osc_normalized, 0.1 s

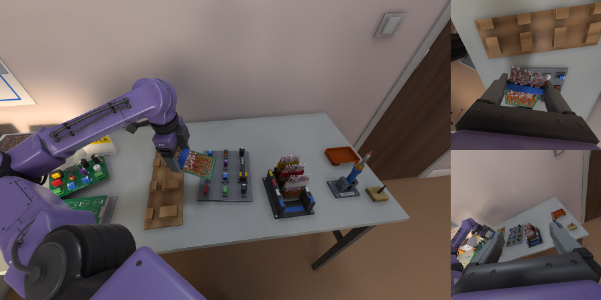R 384 -205 445, 65 68 -35, 61 -74 -30, 94. L 360 381 172, 9 -5 -99, 90 42 6, 73. Base. Head 35 46. Camera 116 46 610, 57 40 -72, 57 -82 0

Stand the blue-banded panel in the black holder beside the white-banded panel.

[0.000, 0.000, 0.000, 0.000, 0.000, 0.000, -1.00, 0.040, -0.097, 0.047, 0.067, -0.002, -0.091, -0.43, 0.000, 0.000, 0.000, 0.000, 0.000]
